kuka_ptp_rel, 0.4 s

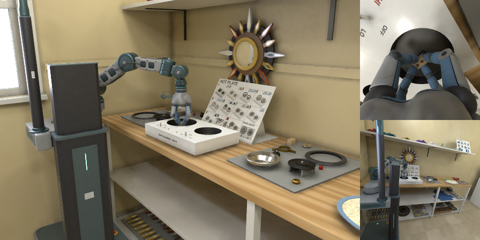R joints 88 52 50 57 1 73 -53, -325 -493 71, -1 0 -100, 4 -100 0, 17, tips 0 -18 155, 24 0 156, 0 18 155, -23 0 156. Torso joints 588. Base. Camera -1688 443 505, 80 -54 -25, -56 -83 -2

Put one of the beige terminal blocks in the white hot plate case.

PTP_REL {A1 -0.29, A2 0.13, A3 -0.20, A4 0.24, A5 0.00, A6 -0.04, A7 0.16}
GRIP(1.8)
SET_ring({ring_x 0.0, ring_y 0.0, ring_z 0.9})
